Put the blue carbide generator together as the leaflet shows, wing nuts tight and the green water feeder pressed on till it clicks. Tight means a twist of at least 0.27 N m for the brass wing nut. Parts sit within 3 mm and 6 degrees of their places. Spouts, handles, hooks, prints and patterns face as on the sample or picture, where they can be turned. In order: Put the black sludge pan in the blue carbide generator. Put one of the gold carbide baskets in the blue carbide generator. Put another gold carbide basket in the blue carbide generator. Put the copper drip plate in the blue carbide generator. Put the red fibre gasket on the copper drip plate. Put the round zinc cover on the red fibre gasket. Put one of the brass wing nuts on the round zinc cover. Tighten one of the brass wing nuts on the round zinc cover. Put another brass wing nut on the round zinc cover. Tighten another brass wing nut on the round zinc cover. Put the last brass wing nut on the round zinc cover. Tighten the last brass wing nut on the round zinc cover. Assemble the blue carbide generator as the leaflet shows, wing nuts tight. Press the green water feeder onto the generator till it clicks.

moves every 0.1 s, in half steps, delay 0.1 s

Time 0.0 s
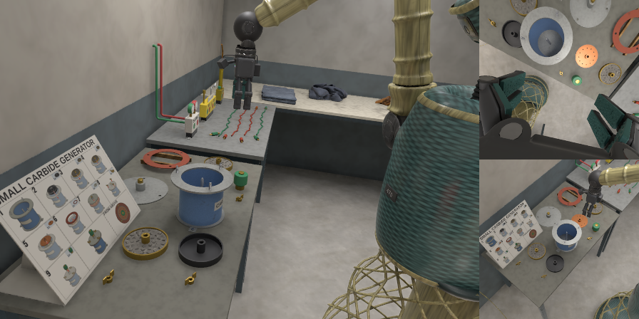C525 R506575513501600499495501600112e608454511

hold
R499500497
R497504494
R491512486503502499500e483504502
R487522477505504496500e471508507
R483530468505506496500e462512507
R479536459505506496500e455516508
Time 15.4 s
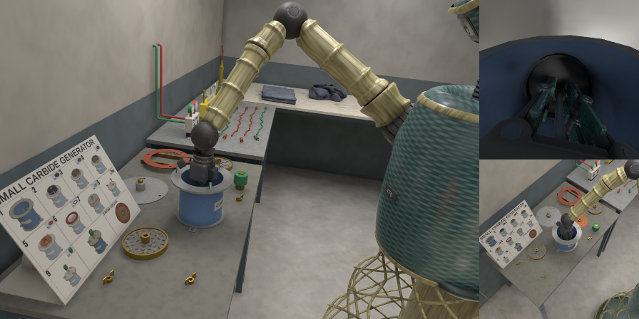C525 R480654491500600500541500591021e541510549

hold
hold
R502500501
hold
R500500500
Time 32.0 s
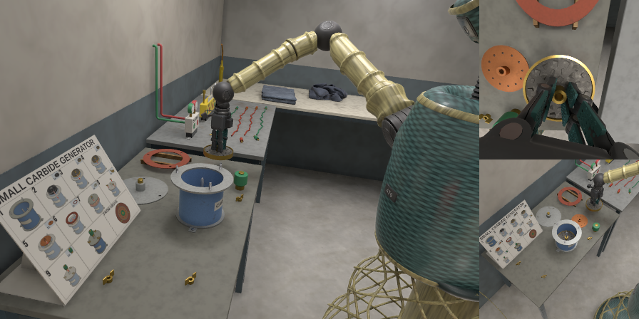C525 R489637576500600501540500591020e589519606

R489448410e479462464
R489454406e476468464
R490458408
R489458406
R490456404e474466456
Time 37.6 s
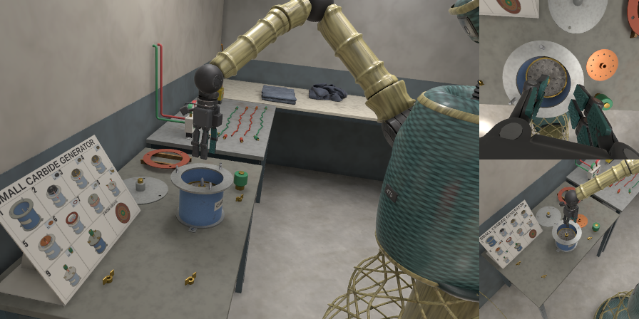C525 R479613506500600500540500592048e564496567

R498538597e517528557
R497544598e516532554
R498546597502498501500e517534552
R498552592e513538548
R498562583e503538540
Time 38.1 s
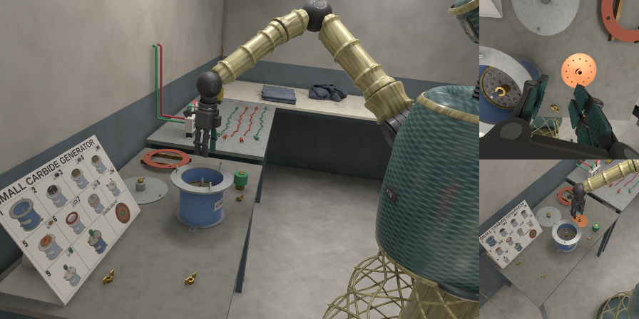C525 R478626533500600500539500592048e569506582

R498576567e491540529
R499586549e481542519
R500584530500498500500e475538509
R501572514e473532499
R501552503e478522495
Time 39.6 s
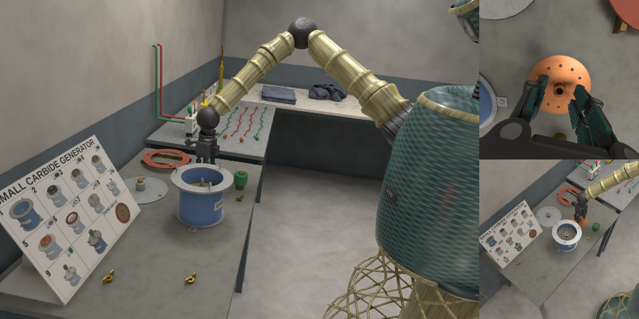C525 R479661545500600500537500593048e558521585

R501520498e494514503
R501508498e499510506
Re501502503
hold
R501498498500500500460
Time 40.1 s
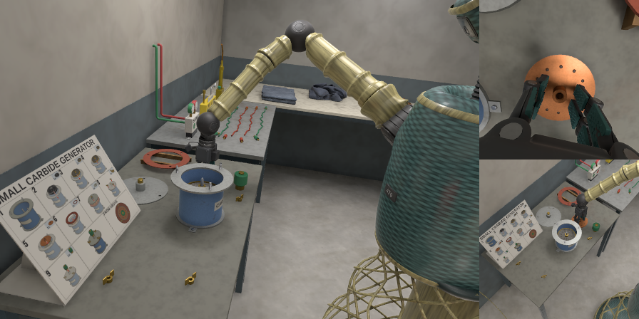C525 R479662545500600500537500593047e557523586

R500500500500500500460
R500500500500500500460
R500498500500500500476
hold
R501498498
hold
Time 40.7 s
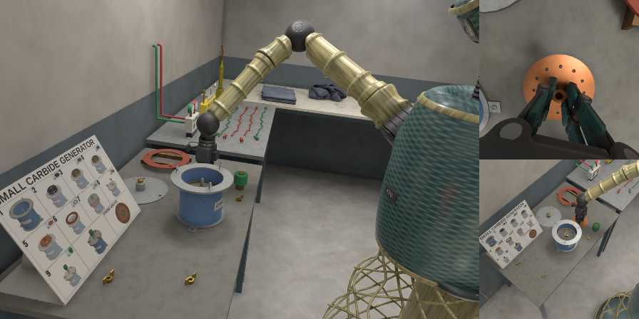C525 R479663545500600500537500593020e557523586

hold
R501486498
R500468500
R500448500
R501430498e531472510
R500412496e540466510
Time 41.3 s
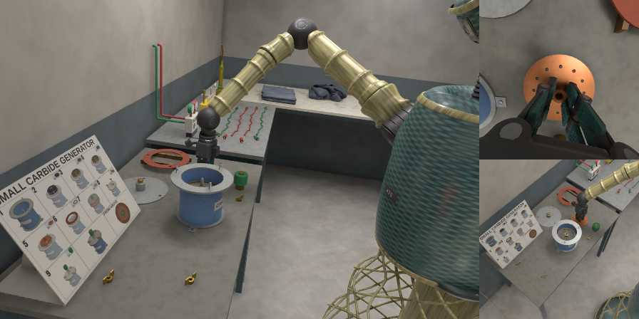C525 R479655545500600500537500593020e562518587

R501402494e540460506
R501398485e537458499
R502400471e530458491
R502408454e519458481
R499416438e509458471
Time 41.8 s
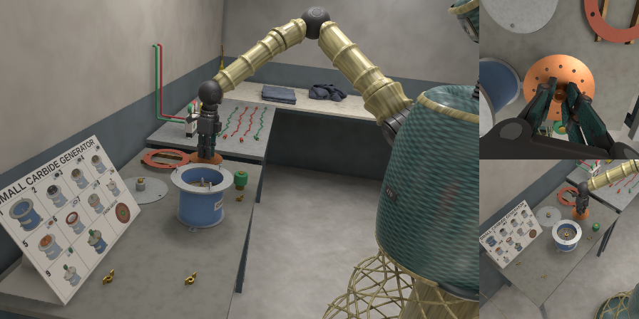C525 R479628541500600500537500593020e572507586

R500434423500502500500e497462460
R501450410e487466452
R502468403e478470447
R501480401e471474444
R500490398e466480441
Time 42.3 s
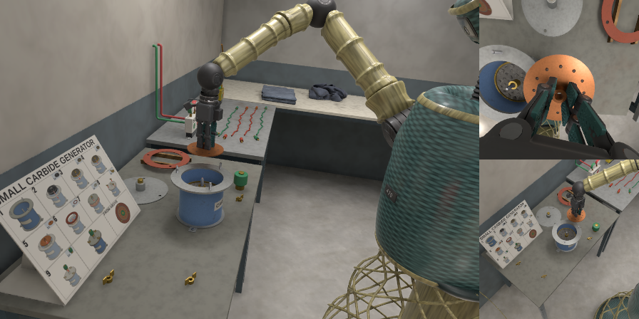C525 R479614515500600501538500593020e568497572

R502496399e466484441
R502504408e467488444
R501510426498502499500e469494452
R501524448e472502464
R500534466e474510477
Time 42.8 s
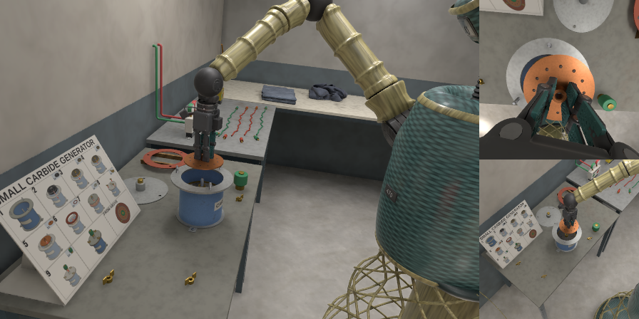C525 R480615494501600500539499592020e559495557

R500534484499500502500e482510488
R500526496e488508496
R502510501
R502502501
hold
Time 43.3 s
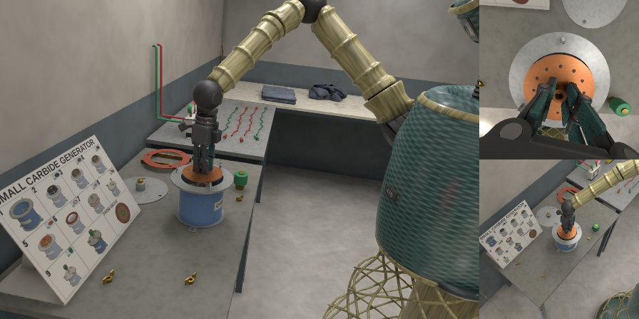C525 R480622491500600500539500592020e556497555

hold
R501508498
R501518498500502500500
R500524500
R500524500
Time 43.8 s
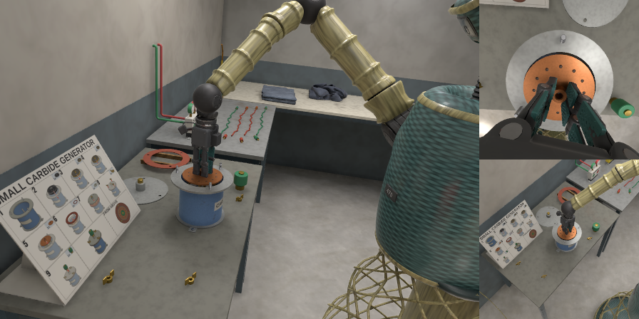C525 R480626491500600500540500592020e554498554

R500526500
R501528498
R501524498e488514498
R500518500
R500508500
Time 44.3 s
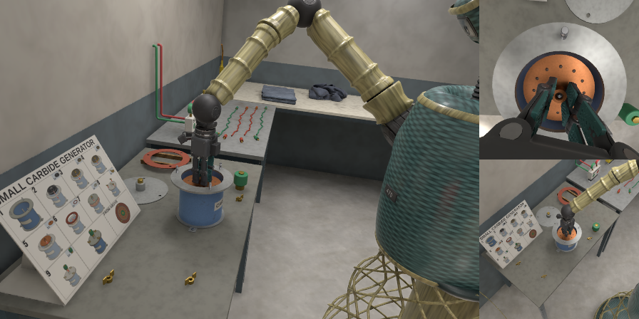C525 R480634491500600500539500592020e551501553

hold
hold
hold
R501500498500500500516
hold
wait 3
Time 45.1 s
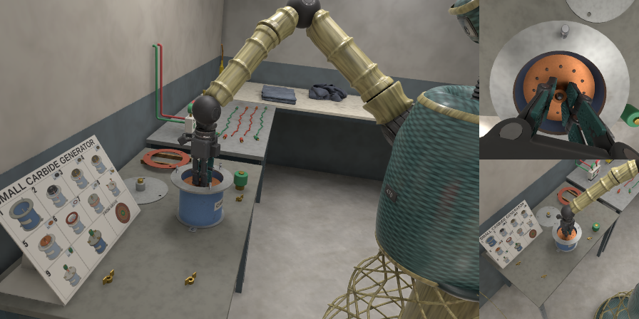C525 R480634491500600500540500592020e550501553

hold
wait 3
R500498500
hold
hold
hold
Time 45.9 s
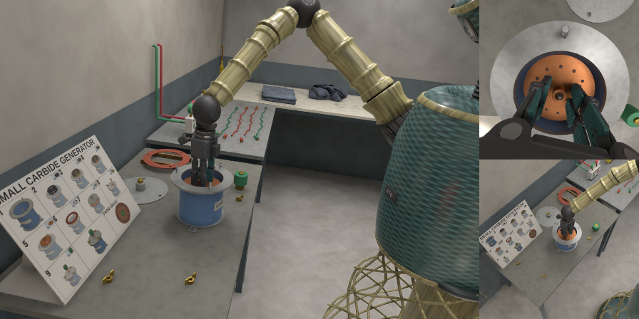C525 R480634491500600500540500592037e550501553

R500486500
R500468500500502500500
R499450506500508500500
R498442517500514500500e530480516
R490446536500518500500e531484526
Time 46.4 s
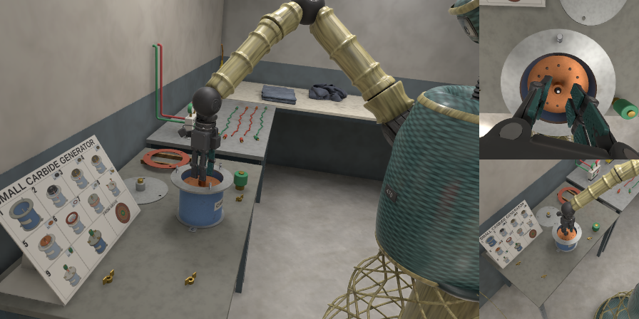C525 R479622493500600500546500589037e556497555

R484460555500520500500e527490526
R478480575500526500500e523498533
R477500590501532498519e516508534
R474512595500534500500e511512531
R473522592502534501500e506514526
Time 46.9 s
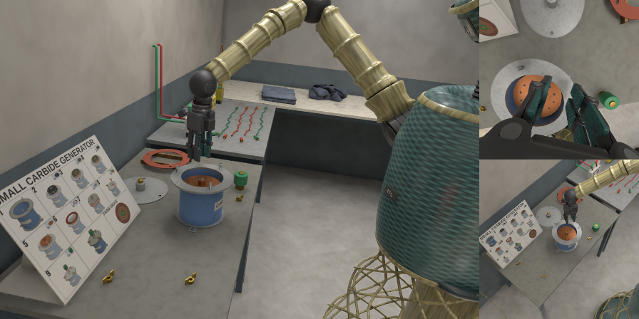C525 R473620514500600499567500574052e561497564

R476524587502534501500e500516521
R477526585500536500500e499518520
R476526583500536500500e496518516
R477528581502536501500e494520515
R479528582502536501500e493520517
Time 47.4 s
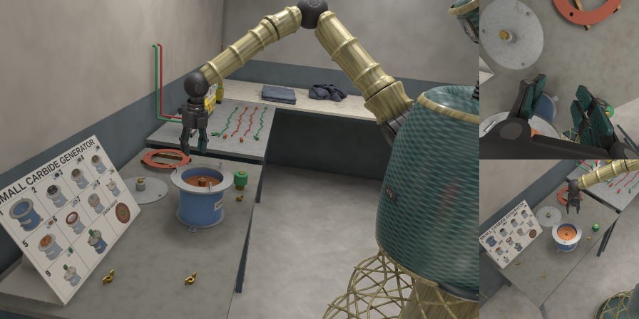C525 R466627538500600499588500547055e561503570

R479526582502534501500e491520516
R476526583502534501500e490524515
R477528585502536501500e490528515
R476528587500536500500
R476530591500534500500
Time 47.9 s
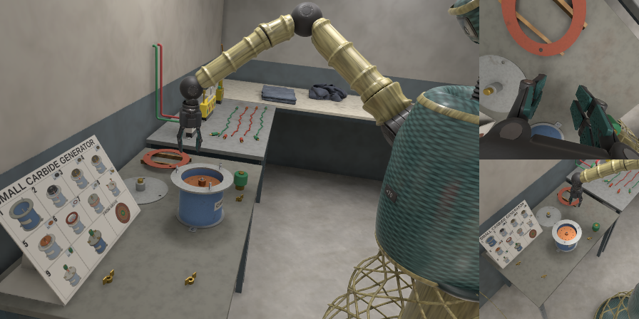C525 R459635561501600499599500515056e558510575

R474532591502532501500e483538518
R475536589502530501500
R480542571502526501500
R486544547502518501500
R493538526502512501500
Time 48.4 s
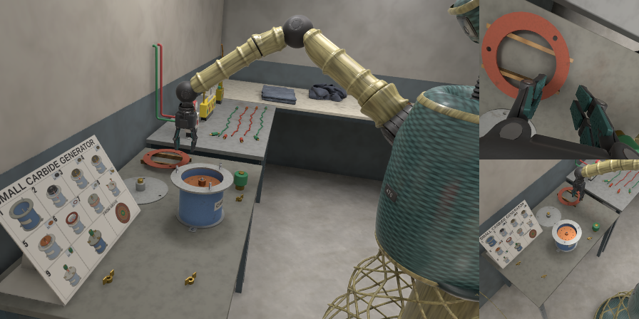C525 R453646583501600500599499489056e553521579

R497528510501508503500
R499514502
R501502498
hold
hold
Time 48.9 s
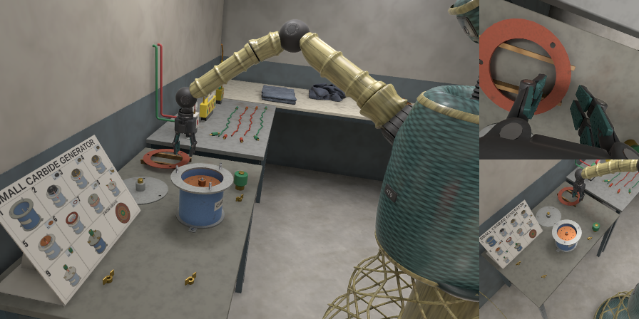C525 R453651584500600500599500485056e551523579

R503512499
R503526499e494516506
R503538499e490524506
R504540500e488520501
R503532499500502500500e491516500
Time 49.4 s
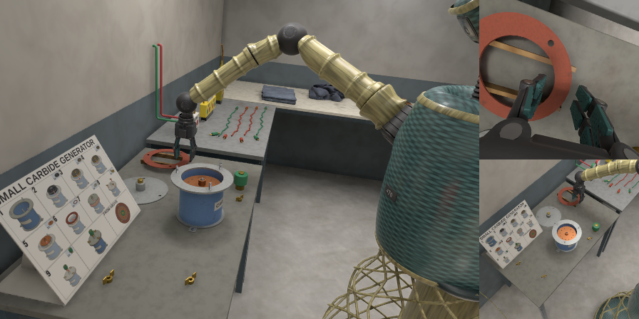C525 R453658584500600500599500485056e549527579

R501520498e493514501
R501510498500500500500
hold
hold
R501498498500500500471
hold
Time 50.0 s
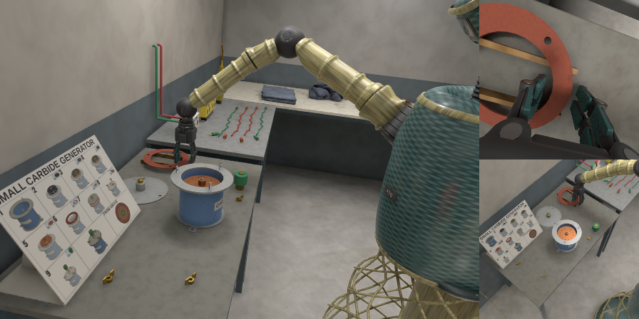C525 R453661584500600500599500485056e548529579

hold
hold
hold
hold
R501484498
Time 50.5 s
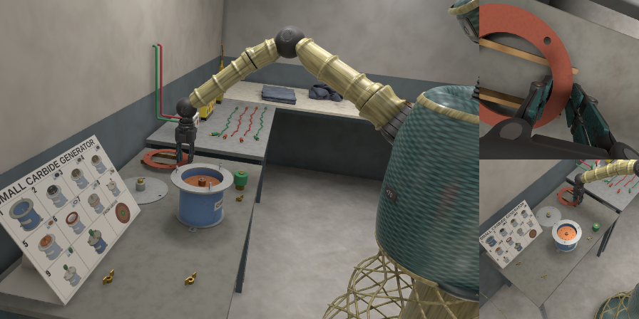C525 R454661584500600500599500485035e548529579

R501466498
R501442498
R502424496e525460500
R506408485e530450498
R513404471e534440491
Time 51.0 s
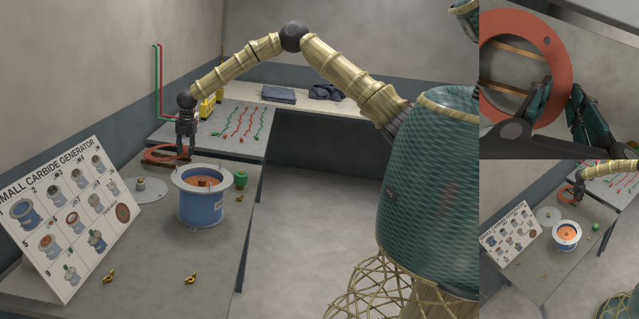C525 R454647584500600500599500485035e554520579

R524412451e536434483
R531426433e533436477
R537446418e529438470
R542462409e524444468
R545470404e522448464
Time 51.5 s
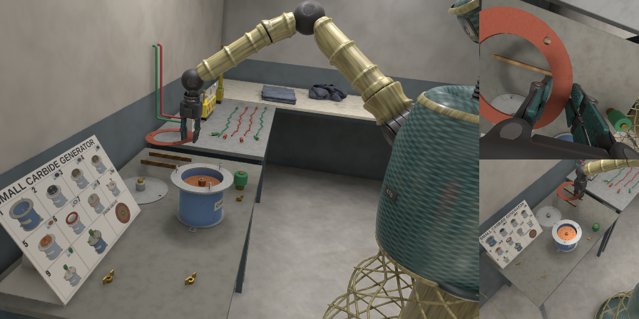C525 R462628567500600500599500485035e563502572

R546474402e520450463
R546476402e519452460
R546474402e518454458
R545476404e518458458
R545476404e517458455
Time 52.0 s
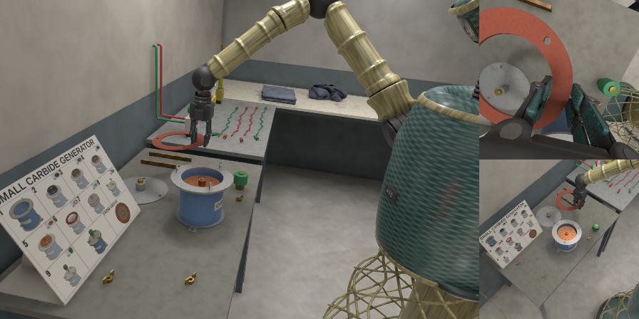C525 R475620540500600500599500485034e569488560

R545474404e517460455
R546474402e517462452
R545474404e518464450
R545476404e518466450
R545476404e518468450
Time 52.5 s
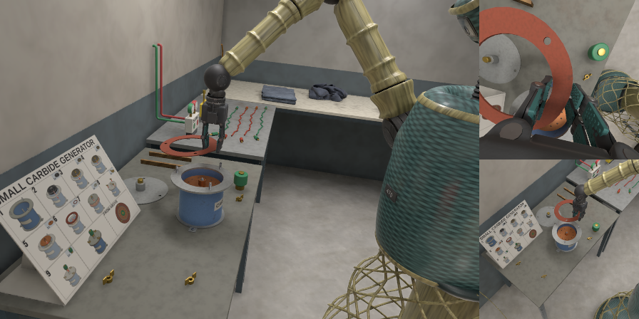C525 R488614514500600501599500485034e574477546

R544476406e518470450
R540482413e514476453
R533492425e508482459
R523508444e497492467
R516522461e486500475
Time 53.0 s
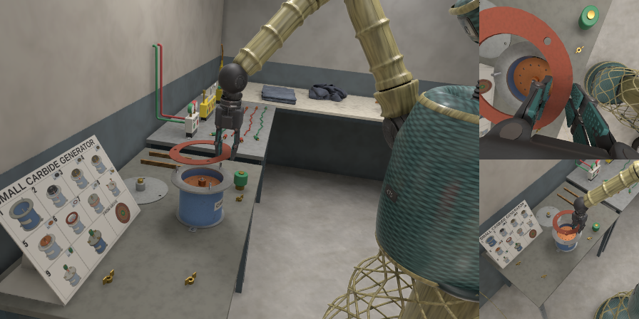C525 R499609491500600501599500485034e577471533

R509530480e483506486
R502528492e483508493
R501516498
R500504500
hold
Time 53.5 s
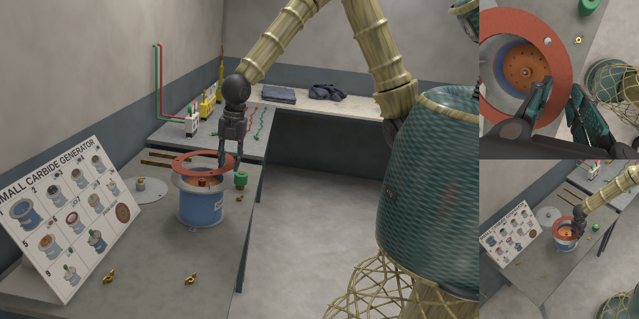C525 R501616488500600500599500485034e574472530

hold
R498508499500502500500
R499518497
R501522498500502500500
R500522500
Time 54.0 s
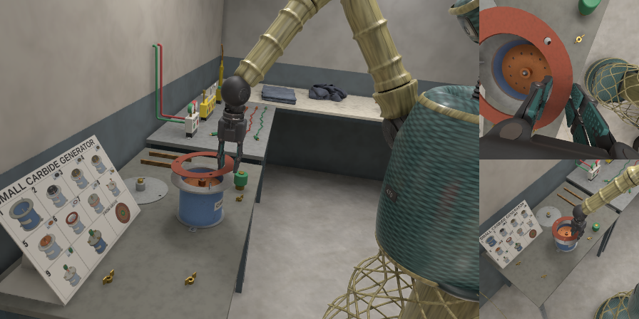C525 R501619487501600500599499483034e571473529

R500524500
R500524500
R500522500e487508495
R500522500e486508497
R503522499e485508494
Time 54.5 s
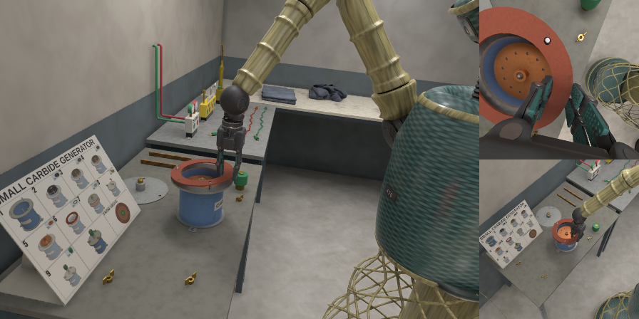C525 R500625487500600500599500483034e567476527

R501520498e488506493
Re494504494
R500502500
hold
hold
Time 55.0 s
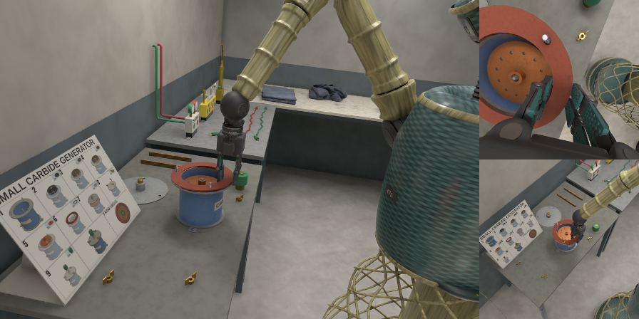C525 R501628487500600500599500483034e566476526

R500502500502500501511
hold
hold
hold
hold
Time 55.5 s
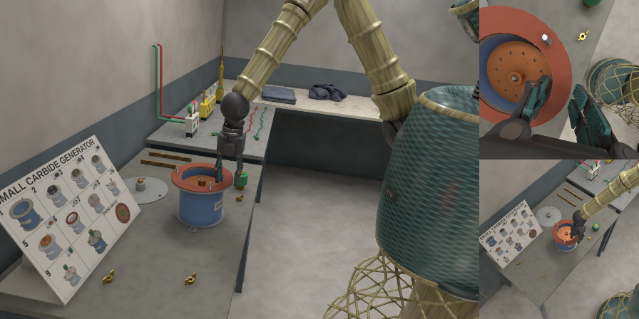C525 R501628488500600500599500483046e566476525

hold
R499486497
R498470499
R499448502e531484523
R496436503e537482529
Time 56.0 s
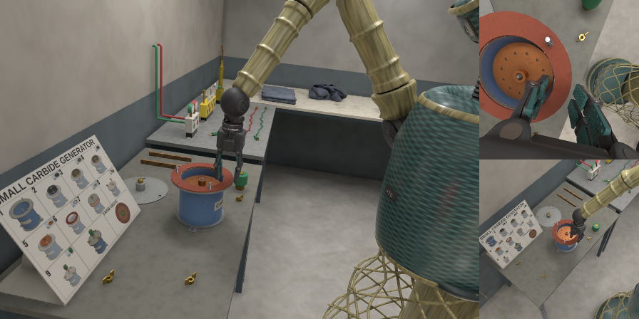C525 R500621487500600500599501483046e570474528

R487434507e534484525
R474440511e523492524
R457456518
R443478526501500498510
R426502533
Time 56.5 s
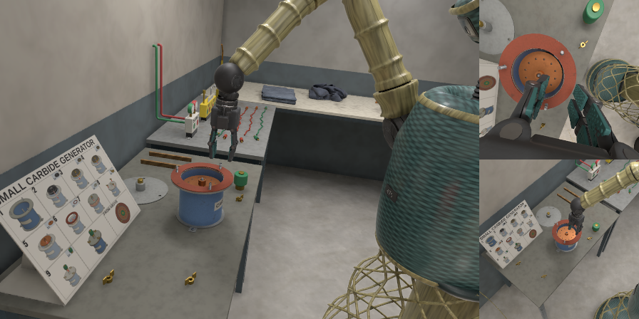C525 R491608492500600500599500483046e573473534

R415518536500498500500e446542521
R411530539e440550522
R411534543e440552515
R412534541e441554512
R411534539e442556510
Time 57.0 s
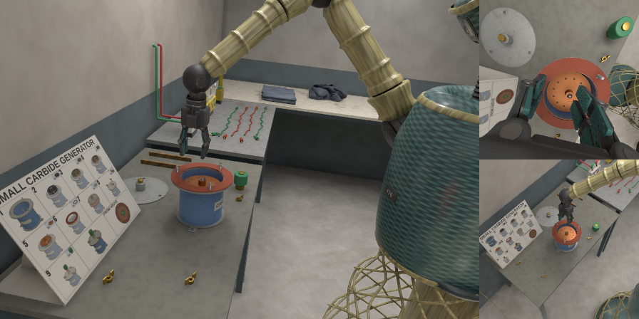C525 R467615502501600500599499484056e557487538

R411534539e443558508
R411534539e444560506
R411534539501498503500e445564505
R411536539
R411538539
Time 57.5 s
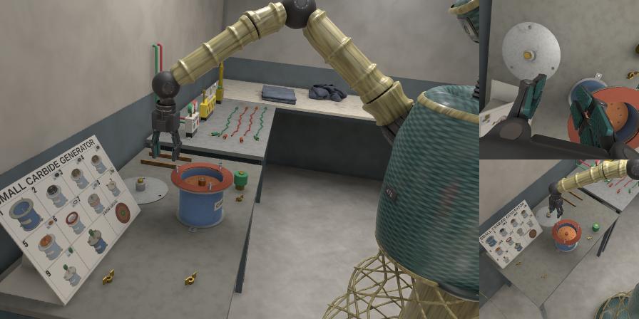C525 R439626514501600500599499485056e541505540

R414542538
R423552534e448582499
R433564528
R454568518499498502500
R472562510
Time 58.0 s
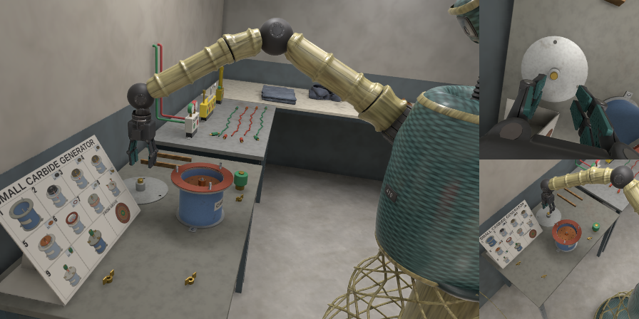C525 R422640522501600500599499485056e527527538

R488546505
R497532501
R499514497
R501504498
hold
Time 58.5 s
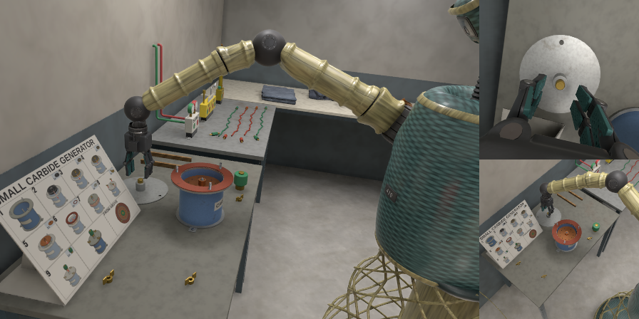C525 R421648522500600500599500486056e525532538

hold
R501510503
R502524508
R502538508
R502546505e490528506
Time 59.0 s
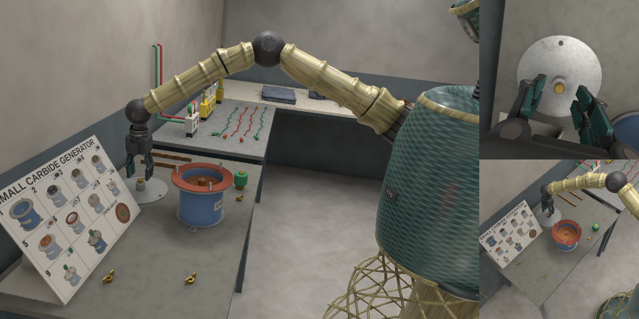C525 R421653524500600500599500486056e524534538

R502546501e491528504
R500540500e493524501
R501528498e494518499
R501518498
R501508498
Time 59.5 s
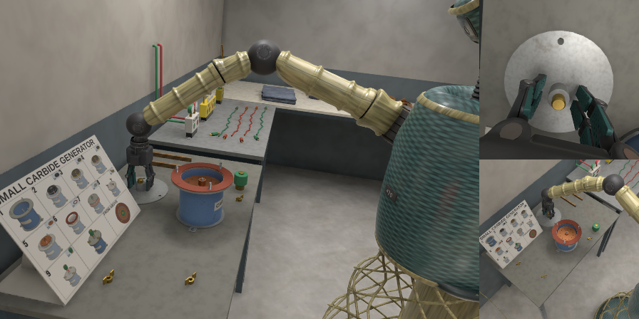C525 R421662524500600500599500486056e522541538

hold
hold
R500498500502500501460
R500498500502500501460
R501498498500500500460
R501500498500500500467
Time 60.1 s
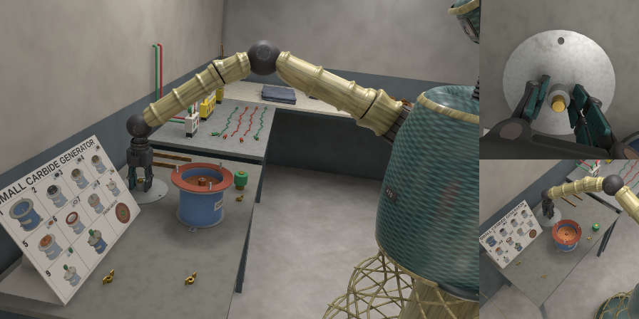C525 R421663524500600500599500486033e522540538

hold
hold
R500484500
R500468500500498500500
R501436498500494500500
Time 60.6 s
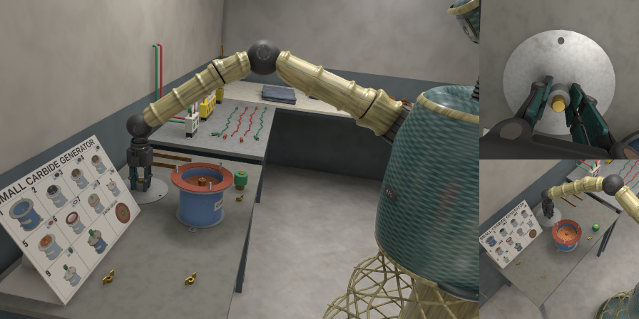C525 R421661524500600500599500487033e522539538

R505410496500488500500
R512384491500478500500e531438519
R520380488500472500500
R530388482499468502500
R537398477500466500500
